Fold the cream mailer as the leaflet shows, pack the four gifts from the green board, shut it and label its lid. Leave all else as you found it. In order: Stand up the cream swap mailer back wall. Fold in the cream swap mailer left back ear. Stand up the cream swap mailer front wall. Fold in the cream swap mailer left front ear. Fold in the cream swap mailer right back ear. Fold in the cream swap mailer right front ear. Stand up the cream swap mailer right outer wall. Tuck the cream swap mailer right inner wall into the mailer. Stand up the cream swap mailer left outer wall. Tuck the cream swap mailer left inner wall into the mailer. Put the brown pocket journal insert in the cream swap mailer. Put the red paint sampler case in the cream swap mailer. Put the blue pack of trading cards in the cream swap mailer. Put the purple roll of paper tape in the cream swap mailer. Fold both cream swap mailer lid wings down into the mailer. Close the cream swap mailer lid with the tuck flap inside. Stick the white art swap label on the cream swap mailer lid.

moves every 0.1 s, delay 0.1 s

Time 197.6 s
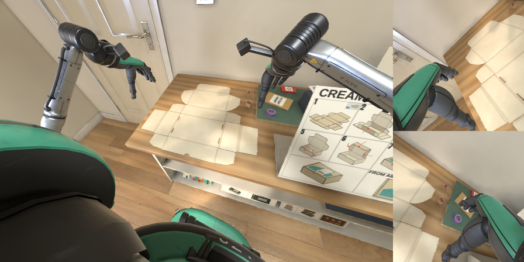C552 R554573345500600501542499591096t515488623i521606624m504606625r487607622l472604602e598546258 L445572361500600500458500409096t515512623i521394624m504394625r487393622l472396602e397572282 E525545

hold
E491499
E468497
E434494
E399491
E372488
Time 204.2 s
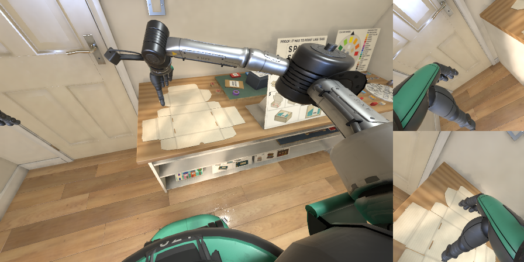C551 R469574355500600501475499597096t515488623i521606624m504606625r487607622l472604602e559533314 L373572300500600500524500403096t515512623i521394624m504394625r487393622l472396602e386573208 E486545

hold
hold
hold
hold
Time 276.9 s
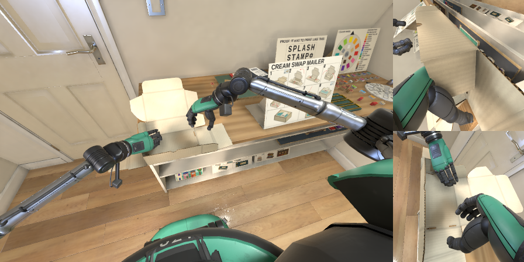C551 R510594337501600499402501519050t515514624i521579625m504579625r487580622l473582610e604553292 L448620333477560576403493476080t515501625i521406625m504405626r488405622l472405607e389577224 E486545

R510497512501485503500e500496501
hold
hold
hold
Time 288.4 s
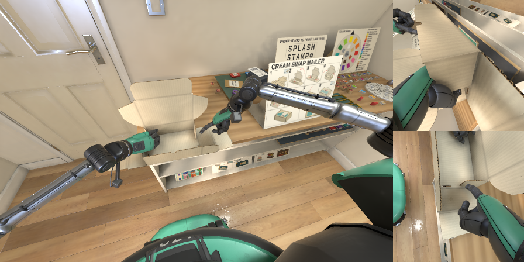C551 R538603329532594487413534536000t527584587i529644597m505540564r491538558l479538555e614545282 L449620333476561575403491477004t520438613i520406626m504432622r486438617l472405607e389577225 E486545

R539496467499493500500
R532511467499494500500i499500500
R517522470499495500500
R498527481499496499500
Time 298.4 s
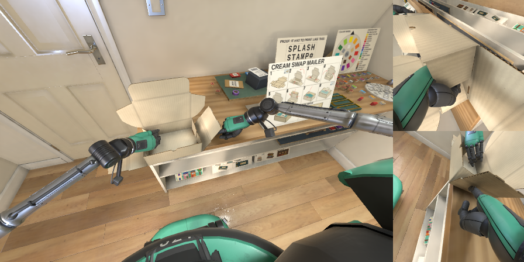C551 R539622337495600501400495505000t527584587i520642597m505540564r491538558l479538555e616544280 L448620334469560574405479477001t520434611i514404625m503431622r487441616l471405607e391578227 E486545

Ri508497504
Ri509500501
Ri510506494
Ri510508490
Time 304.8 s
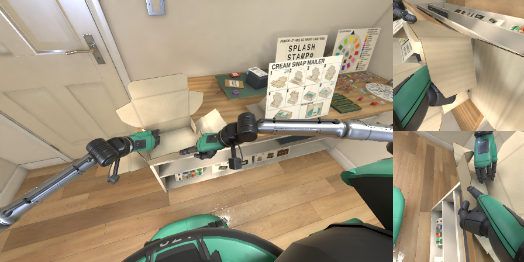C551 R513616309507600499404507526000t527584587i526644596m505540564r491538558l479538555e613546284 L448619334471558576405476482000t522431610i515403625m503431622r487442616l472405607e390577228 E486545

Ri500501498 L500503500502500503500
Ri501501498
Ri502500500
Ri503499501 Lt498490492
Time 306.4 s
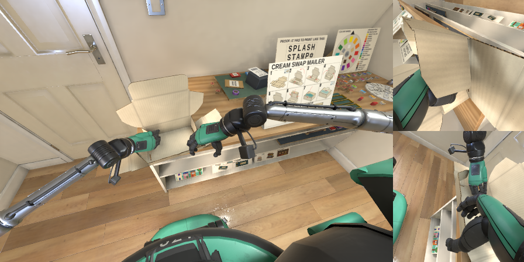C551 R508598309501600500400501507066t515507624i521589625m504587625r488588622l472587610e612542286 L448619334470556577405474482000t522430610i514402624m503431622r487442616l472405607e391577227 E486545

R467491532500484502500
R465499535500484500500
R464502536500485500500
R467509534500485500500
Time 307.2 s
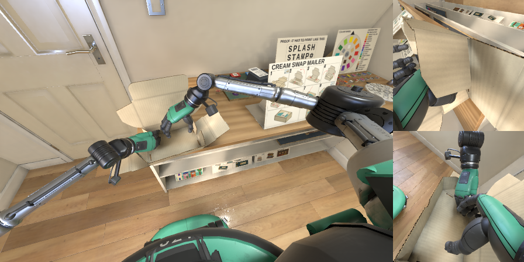C551 R486607332500600499404500471070t515504624i521589625m504590625r488590622l473591609e583551306 L448620334470556577405474482000t522430610i514402624m503431622r487442616l472405607e391577227 E486545

R500546503501499500500e492516498
R500538501e494513498
R500527501
R500515500
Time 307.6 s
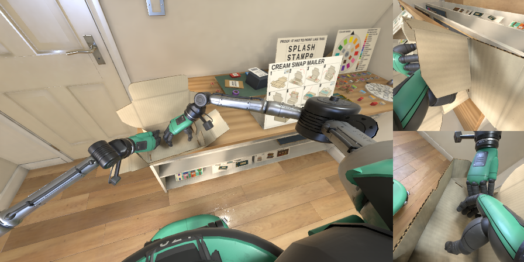C551 R485622333500600500405500470069t515504624i521589625m505589624r488590622l473591609e580557306 L448620334470556577405474482000t522430610i514402624m503431622r487442616l472405607e391577227 E486545

R501506500500500500500
Rm499501501
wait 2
Lt499489491m500494500r501495499
Ri500501500 Lm500493501
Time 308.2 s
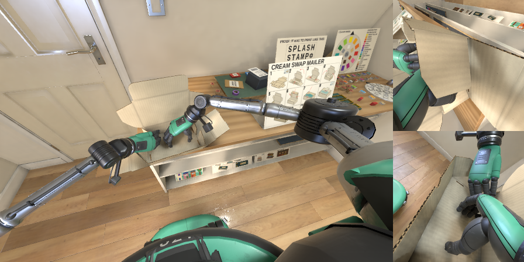C551 R485622333499600500405500470069t515504624i521589625m504589625r488590622l473591609e580557306 L448620334470556577405474482000t522430610i514402624m503430622r487441616l472405607e391577228 E486545

Lt499489491m501491502r502492502
Rm499501501 Lt499492494m502490502r502490503
Lm501491501r503490503
Ri501502500 Lt499496497m500493499r502490502
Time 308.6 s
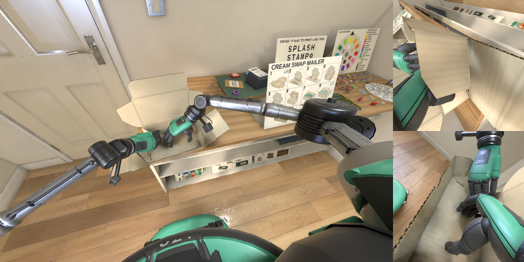C551 R485622333499600500405500470070t515504624i521589625m504589625r488590622l473591609e580557306 L448620334470556577405474482000t523422605i514402624m504420624r489429618l472404607e391577228 E486545

Rm499502501 Lt498498498m499493499r500492500
Rm499502502 Lt496499499m499493499r498494499
Ri500499500
hold
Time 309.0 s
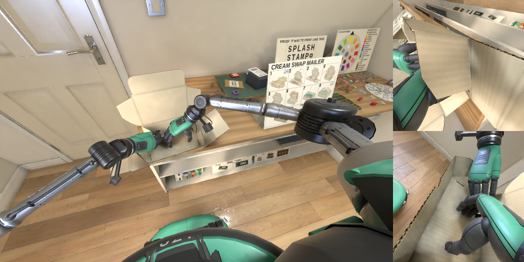C551 R485622333499600500405499470070t515504624i522590625m504589625r488590622l473591609e580557306 L448620334470556577405474482000t520422604i515402625m502412623r489421618l473405607e391577228 E486545

hold
R501507501 L499490502
R501508501m499503501 L499477503499499499500
L499463503499495492500m500498500r499493499
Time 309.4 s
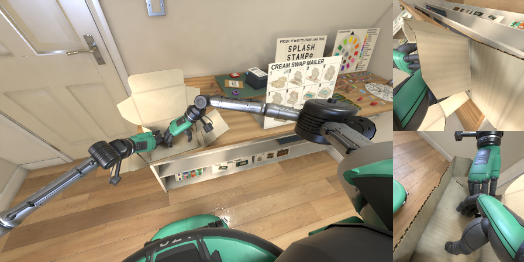C551 R485622333499600500405499470070t515504624i521589625m504588625r488590622l473591609e580557306 L448617334470556577405474482000t519421604i516404625m502411623r488420618l473405607e390576228 E486545

L500459499499491484500r499493499
Rt500502501 L499459497499489481500m501498500r498491500
Rm498504502 L498466496498490482500m501499502r499495501
L499480498499494489500m501500502r500499502
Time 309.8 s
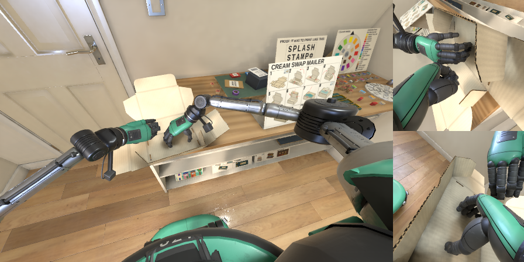C551 R485622333499600500405499470070t515504625i521589625m504588625r488590622l473591609e580557306 L448600333474564572405496469000t519420603i516405625m503409623r487411618l473405607e387573226 E486545

Rm498505501
R502509501t500499500 Lm501501501r501502502
Rt500502500i499498500m499501500 Lr501500502
R500501501500500500500t500506500i499495500m500499500
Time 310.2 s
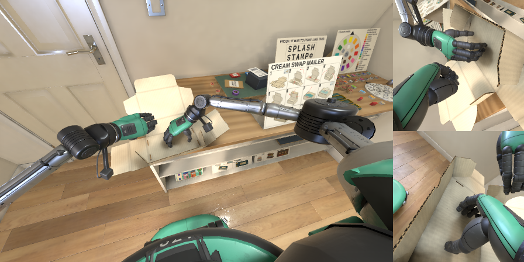C551 R485622333499600500405500470070t515504625i521589625m504589625r488590622l473591609e580557306 L448598333475565572405500467000t519420603i517405626m504409625r488412620l473405607e387573225 E486545

Rt500508500m500498500 Lr500498501
Rt500508500 L500500501r500497501
R500501500t500508500
hold
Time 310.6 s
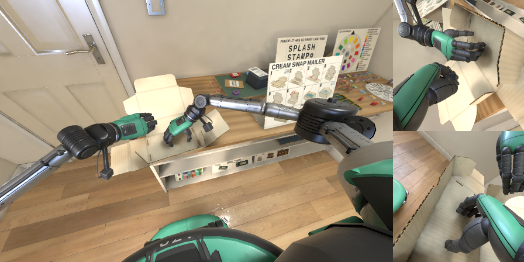C551 R485622333500600501405500470063t516507625i520585625m504587625r488590622l473591609e580557305 L448598332475565572405499468000t519420603i517405626m504409625r488409621l473405607e387573225 E486545

Rt499505500
R500504499t499497499i501502500r500498500l500499500 L499500501
R501507499499500499500t499493499i501505500m500502500r500501500l500501500 L499499501500500499500
R502508499t499493499m500503500 L499499501
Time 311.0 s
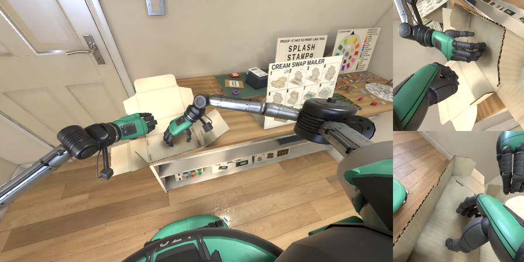C551 R485622333499600501405500470062t516509624i521585625m504586625r488589622l473589609e579557306 L448598333475565572405500467000t519420603i517405626m504409625r488408622l473405607e387573225 E486545

R503508499t499493500i500504500r500501500
R499500500500500500500t500498500i500504500m500504501
Ri500504500
Ri500504500m500504501
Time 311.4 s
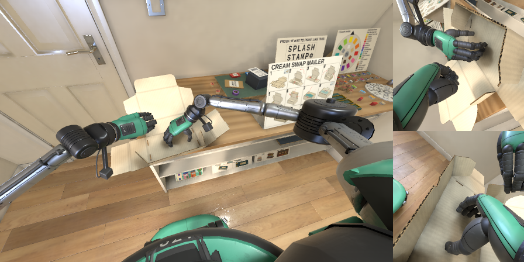C551 R484622333499600500405500470070t515503624i521589625m504589625r488590622l473591609e579557306 L448598333476565572405500467000t519420603i517405626m504409625r488408622l473405607e387573225 E486545

Rt500501500i500501500
Ri500499500
R501502500 L501500500
R503506499 L501500500500500501500
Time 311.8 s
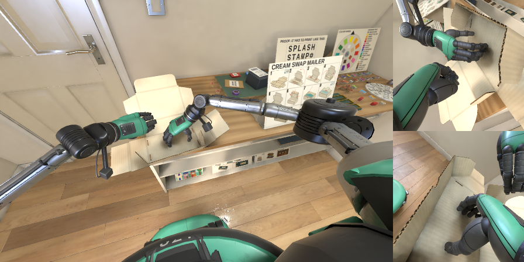C551 R484622333499600500405499470071t515504624i521590625m504589625r488590622l473591609e579557305 L448598333476565572405500467000t519420603i517405626m504409625r488408622l473405607e387573225 E486545

R504508499500501499500
R504508499
hold
hold
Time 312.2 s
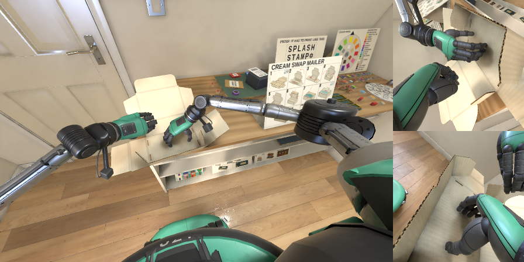C551 R485622333499600501404500470070t514505624i521590625m504591625r488590622l473591609e580558305 L448598333475565572405500467000t519420603i517405626m504409625r488408622l473405607e387573225 E486545

hold
Rt502500501
hold
Rm500500501 L500500502
Rt502499500
hold
Rm500499502
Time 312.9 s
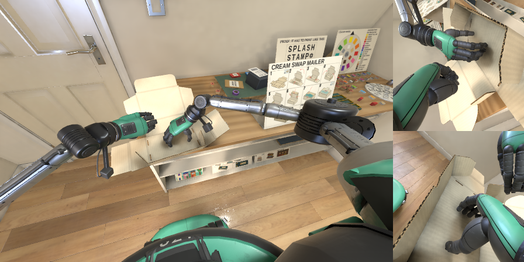C551 R485622333499600501405499470070t514505624i521590625m504590625r488590622l473591609e580557306 L448598333475565572405500467000t519420603i517405626m504409625r488408622l473405607e387573226 E486545

Rt502499500
Lt504503501i504500501m500505500r500506500l499505502
Lt504504500i505489498m500508501r499511500l496504502
Rt503499500m500499501 Lt504504499i505489498m498505502r496506502l497510503
Lt504502498i504489497m500511498r497511499l498510503
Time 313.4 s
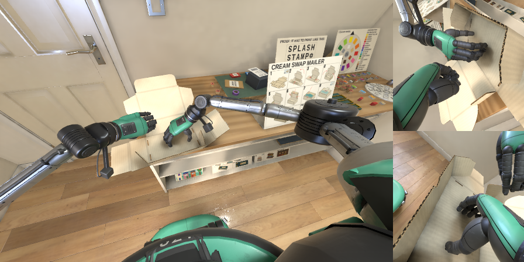C551 R485622333499600501405499470070t514505624i521590625m504590626r488590622l473591609e580558305 L448598333475565572405500468002t523423603i521397625m504415626r487417622l470410609e387573226 E486545

Lt504500497i503490497m501511498r499511499l498510503
Lt503498497i502491497m502511498l499510502
Rt503499500 Lt503498497i501493497m501510497r501510498l499510501
Lt503499498i500496498m500510497r501510497l499510501
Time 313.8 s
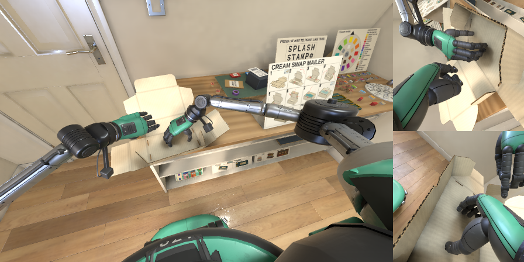C551 R485622333499600501405499470070t515504624i521590625m504590626r488590622l473591609e580558305 L448598333475565572405500467001t527423600i524386621m505428624r485428621l468424612e387573226 E486545

Rm500498500 Lt503500500i500496498m500510497r501510497l500510500
Lt504501501m500510496r501510497l502510500
Rm500498501 Lt504502502i500496498m500509496r501509496l503509499
Rt503499501m500498501 Lt505503502i500496497m500509495r501509496l503509499
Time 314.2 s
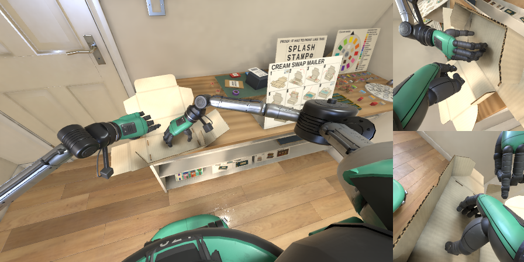C551 R485622333499600501405499470071t515504624i521590625m504590625r488590622l473591609e580558305 L448598333475565572405500467000t532424601i524382619m505442618r487443616l470437612e387573226 E486545

Lt505504503i500496498m500509495r501509495l503509498
Lt505503503i501496498m500508495r501508495l503509498
R504508498 L496499496496499500500t505503502m500508494r501508495l504508498
R504509496499503499500 L486496487488496499500t504502502i501496497m500508494r502508494l503509497
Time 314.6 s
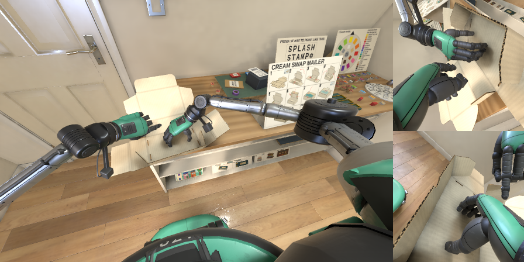C551 R485622333499600501405499470070t515504625i521590625m504590625r488590622l473591609e580557305 L448598332475566571406499467000t537427604i525379617m505451612r488452610l475446610e387572226 E486545

R504509494499505499500m500498501 L474491476479493499500t504502502i500496497m501507494r501508494l504508497
R504509493499506499500t505499500 L466489467472492498500t504502501i500496497m500507493r501507494l505508497
R504509492499506499500 L462487463468491498500t504502501i500494496m500507493r500507494l505507496
R504509491499506499500 L461488462466491498500t504502501i501494496m500506493r500507493l506507496
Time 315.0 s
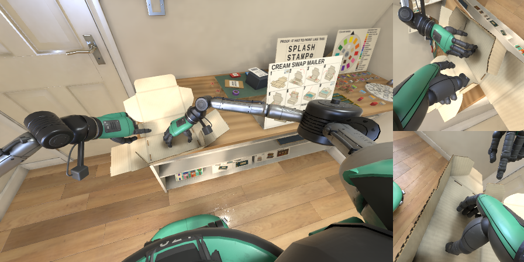C551 R485622332499600502403499477072t514502625i521590625m503590625r488590622l473591609e582557304 L436595319471586542409489460000t542430605i525374613m505460604r489461603l475455607e381562223 E486545

R504509492498505498500t506501500 L464494460468489498500t503500500i501494496m500506493r501506493l506507496
R503509494498503498500t506502500m502498501 L471508458471487499500t503500500i500496497m500505493r501506493l506507496
R503509495 L480523457475484501500t502499498i500496497m500505493r502505493l506507495
Rt504503500m503498501 L488534457478483502500t494496496i500496496m500505492r501505493
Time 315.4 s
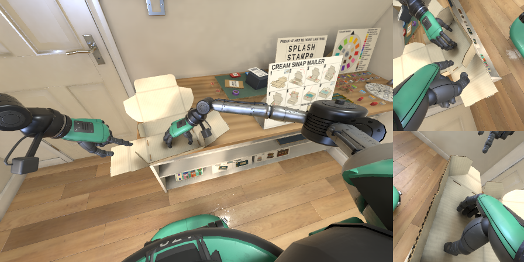C551 R485622331499600501402499482073t516502624i521590625m502590625r488590622l473591609e584557304 L424598301469595500416473452000t546429605i525368609m505467595r491469594l478464602e378555219 E486545

Rt503504500 L493537461482484502500t489495496m500504492r501505492
Rm503498501 L495533468486487502500t489495496i500496497m500504492r500504492l503501498
Rt503505500m503498501 L497523478491490502500t491496496m500503493r501504492l503501498
L499511489t493496496m500502494r501503492
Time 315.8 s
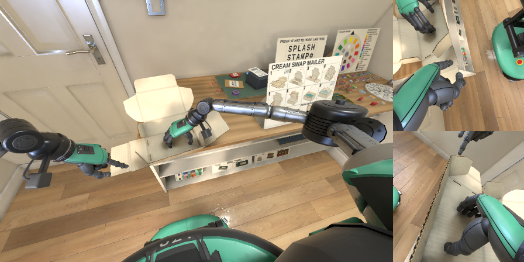C551 R485622330499600501402499482072t516502624i521590625m504589625r488590622l473591609e584557304 L421610287469592475427460444000t535424600i525365606m505472586r491474584l481466599e377553214 E486545

Lt495496495i501497496m500500495r500502494l502501498
Rt502505501 Lt496497495i501497496r500501495
Rm502498501 Lt497498496i501496496m500499497r500500496l502500498
Rt501505501 L500500502t498498496i501494493m500499497r500499497l502500498
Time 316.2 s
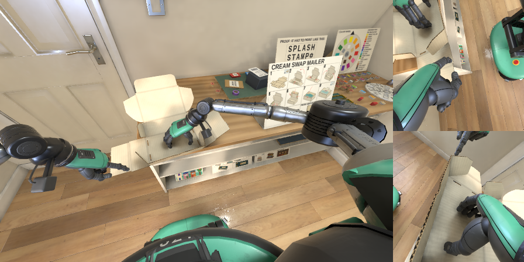C551 R485622330499600501402499483071t517503624i521590625m505589625r488590622l473591609e584557304 L421611286469591474428459444000t528419594i526360601m505472580r492476577l482467597e377553214 E486545

R502509498499498498500 L506498513498502501500t499498496m500499497r500499497
R502509499499497499500t501506500 L514495525496506504500t499498497m500499497r500499497l503501497
R502509500499496499500 L520491537495511506500t499499497i500499499m500499497r500499497
R502510500499496499500t499506500 L522488542495516508500t499499497m500498497r500499497l503501497
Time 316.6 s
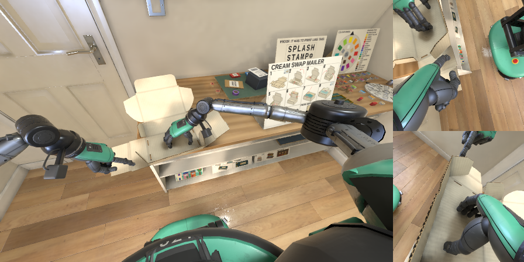C551 R485622331499600501402499480071t518503624i521590625m505589625r488590622l473591609e583557304 L426609294463589473426454451000t527418591i527357596m505470577r492475573l483468595e382563227 E486545

R501510500 L527487541496518509500r499498498l502501497
R501510499499498498500t496506501m500499502 L533490534496519510500t500499497m500498497r499498498l502501497
Rt495507501 L539496517497514507500r499498498l502501497
Rt495506501 L540502501498509504500i500499498m500498497r500498498l503501497
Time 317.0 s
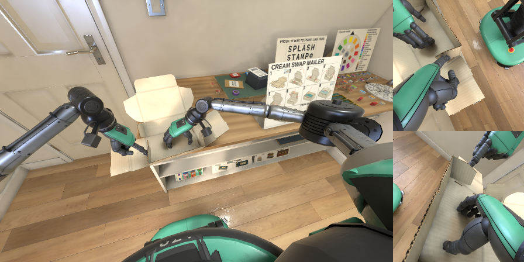C551 R485622331499600501403499478069t519504625i521589625m505588625r488590622l473591609e582557304 L439605307446582479423442473000t527417587i527358598m505468573r491472569l483469592e394568249 E486545

Rt494506500 L518502495500501500500i500497497m500498497r500498498l502501497
Rm500501501 L490498498502495497500i500496496r500498498l502501497
Rt493506500 L464494492504488493500i501498498m500498498r500498498l502501497
Rm500501501 L454491483506487490500i501500499m500498497r500498498l502501497
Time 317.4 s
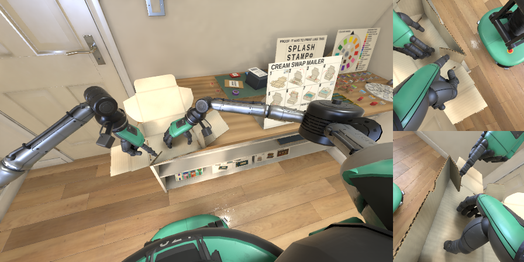C551 R485622331499600501403499478069t517505625i521589625m504588625r488590622l473591609e582557305 L437604305450584478423446467000t527416587i526354595m505466570r491470566l484470590e391568246 E486545

R502510500t493505500 L461482480511498493500i501499499r500498498l502501497
L476474484516512498500i500502502m500498498r499498498l502501497
Rt493505499m500503502 L490473490516518502500m500498498r499498498l502501497
L495478494513516503500i500502502m500498498r499498498l502501497
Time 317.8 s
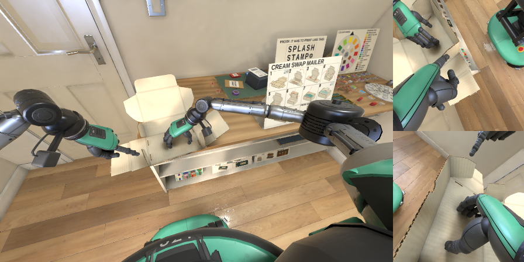C551 R485622331499600501403500478067t514506625i521589625m504588625r488590622l473591609e582557305 L426595298454589502416457466000t527416587i527357597m505463566r491467562l484471587e380559228 E486545

L497488498507510502500m500498498r500498498l501501497
L498496500m500498498r500498498l501501497
Rt497502500m500503502 Lm500498498r500498498
Rt498501500 L499501502500500500500i500500501r500498499l501501497
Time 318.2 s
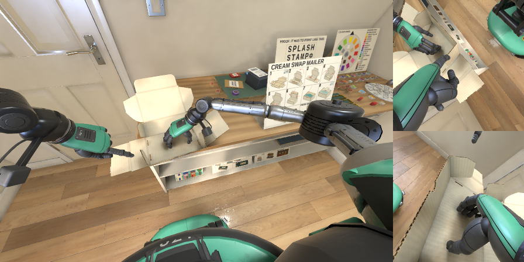C551 R485622331499600501403499477067t513507624i521589625m504588625r488590622l473591609e582557305 L425592298453588509415457469000t527416587i527356596m505461564r491465560l484472585e379556224 E486545

Lr500498499
Rt499501500 Ll500500497
Rt499500500m500504501 L502501502501500499500t494530527i496534524m500497532r499499530l491475522
L507502504505501499500t489566537i494557528m499457561r497462561l487444528
